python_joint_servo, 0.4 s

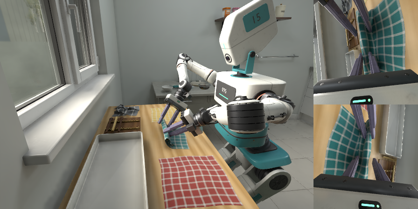R joints 122 38 -123 133 -123 45 14, 455 -45 52, 54 40 -74, 81 1 59, 50. L joints 107 38 -118 144 -158 70 27, 450 54 52, 77 -34 -54, -57 -1 -82, 21. Torso joints 213. Base. Camera 561 803 485, -7 -94 -34, -100 8 -1
right.servo_j([2.137, 0.665, -2.139, 2.316, -2.153, 0.778, 0.237])
right.gripper.move(0.050)
left.servo_j([1.862, 0.664, -2.067, 2.506, -2.765, 1.225, 0.471])
left.gripper.move(0.021)
torso.move(0.213)
base.move(0.000, 0.000, 0.000)

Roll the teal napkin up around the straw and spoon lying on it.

right.servo_j([2.160, 0.655, -2.129, 2.076, -1.436, 0.698, -0.308])
left.servo_j([1.865, 0.664, -2.064, 2.507, -2.760, 1.225, 0.470])
left.gripper.move(0.017)
